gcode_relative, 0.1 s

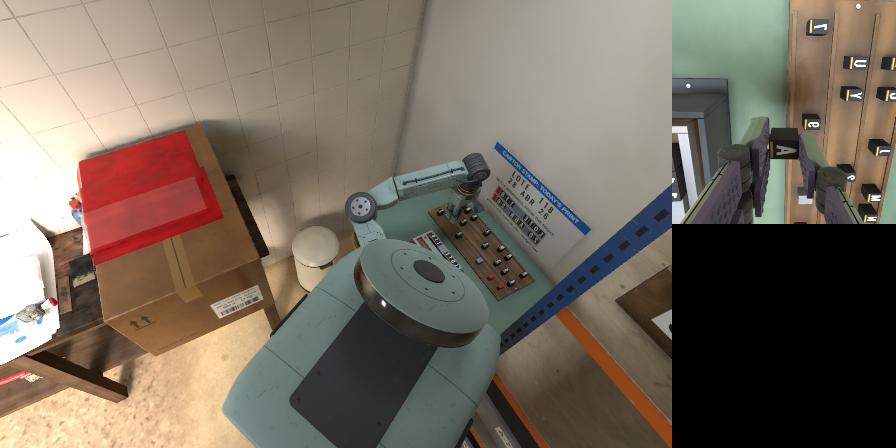R 686 84 145, 4 0 -100, 91 -42 4, 21. Base. Camera -184 -56 1209, 45 35 -82, 62 -79 0

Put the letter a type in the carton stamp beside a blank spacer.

G91 G1 X-24.9 Y-3.7 Z4.8 A0.0 B-0.2 C0.0 S16.6
